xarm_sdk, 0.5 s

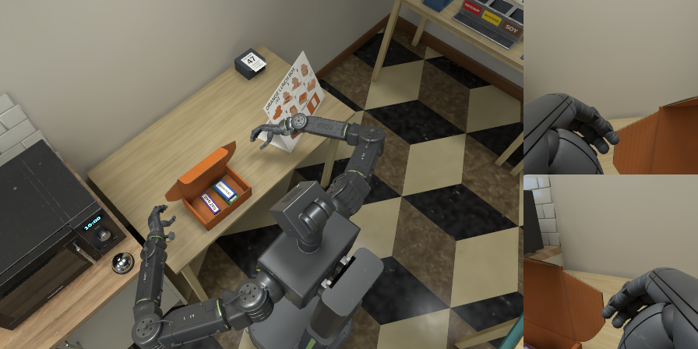R 533 -301 996, 9 75 -66, 98 5 19, 35, tips 12 16 105, 18 64 105, 3 63 105, -10 64 102, -23 66 92. L 570 152 1004, 14 -78 -61, -96 6 -29, 36, tips 13 -15 104, 18 -63 105, 3 -64 105, -11 -64 102, -23 -66 91. Base. Camera -134 371 2437, 34 -35 -87, -74 -67 -2
right.set_servo_cartesian([533.0, -301.3, 996.1, 163.5, -46.6, 105.2])
right.set_gripper_position(373)
right.move_thumb(12.4, 15.6, 104.5)
right.move_index(18.0, 63.7, 105.3)
right.move_middle(3.3, 63.4, 105.3)
right.move_ring(-10.0, 63.6, 102.4)
right.move_little(-22.9, 65.5, 91.6)
left.set_servo_cartesian([569.8, 152.0, 1003.6, -154.9, -47.3, -112.6])
left.set_gripper_position(379)
left.move_thumb(12.7, -14.9, 104.2)
left.move_index(17.5, -63.4, 105.0)
left.move_middle(3.0, -63.5, 105.3)
left.move_ring(-10.8, -63.6, 102.0)
left.move_little(-22.8, -65.6, 91.3)
base.move(0.0, 0.0, 0.0)

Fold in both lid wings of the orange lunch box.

right.set_servo_cartesian([609.7, -286.1, 986.2, 178.9, -71.6, 82.2])
right.set_gripper_position(375)
right.move_thumb(12.4, 15.1, 105.0)
right.move_index(18.1, 63.5, 105.3)
right.move_middle(3.3, 63.4, 105.4)
right.move_ring(-10.0, 63.4, 102.4)
right.move_little(-22.8, 65.4, 91.7)
left.set_servo_cartesian([640.3, 141.0, 986.2, -179.1, -71.5, -90.1])
left.set_gripper_position(383)
left.move_thumb(12.3, -14.9, 104.3)
left.move_index(17.3, -64.1, 105.1)
left.move_ring(-10.9, -64.2, 102.0)
left.move_little(-22.9, -66.0, 91.3)
base.move(0.1, 0.0, 0.0)
